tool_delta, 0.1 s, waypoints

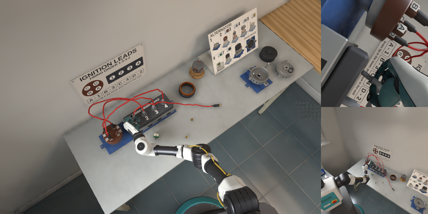R -164 1236 533, 18 14 97, -98 0 18, 3, tips 19 33 107, 18 58 107, 7 45 62, -10 43 56, -22 42 51. Base. Camera 1374, -1 90 43, 100 1 0

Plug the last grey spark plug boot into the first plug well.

R499497505501500501497t501518490i505482487r500500499l501499501 B501501500
